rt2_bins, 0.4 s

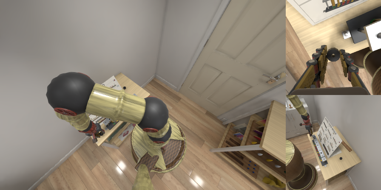R 378 257 867, 0 0 -100, -35 -94 0, 29. Base. Camera 22 147 1755, 33 -38 -86, -75 -67 1

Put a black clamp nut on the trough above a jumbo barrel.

0 136 114 176 128 128 37 255 128 128 128
